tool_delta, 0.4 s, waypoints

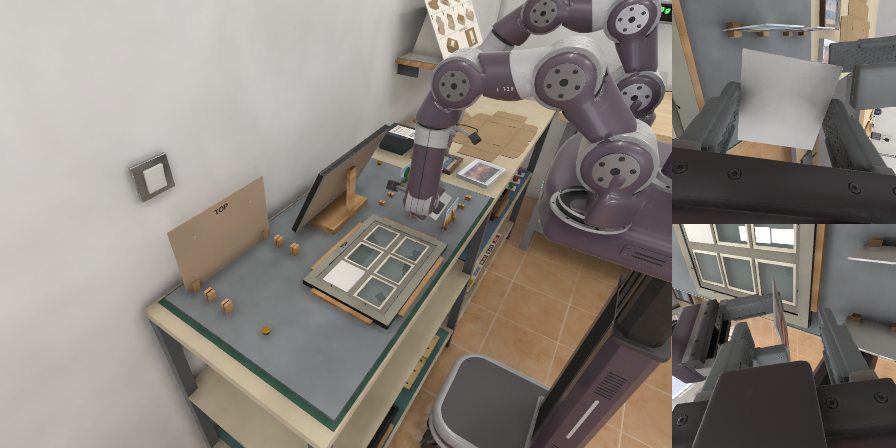R 263 574 944, -29 84 -46, 35 54 76, 62. L 263 616 893, 32 54 77, 53 -78 33, 75. Base. Camera 758, 0 62 79, 100 0 0

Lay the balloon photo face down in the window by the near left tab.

R527558451498510541500 L502490482522513485498 B500500500
